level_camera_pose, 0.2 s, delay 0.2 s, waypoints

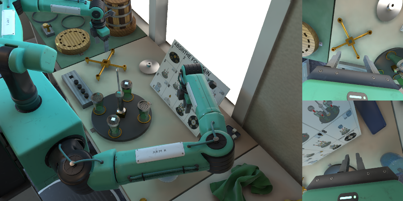R 163 1015 830, 0 100 0, 21 0 -98, 21. L -238 1003 1228, 0 100 0, 62 0 -78, 74. Base. Camera 1174, 1 76 65, 100 -1 0
R541754457500600500521500402021 L441751557500600500562500422074 B500500500

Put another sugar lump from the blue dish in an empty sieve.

R561757443500600500532500405021
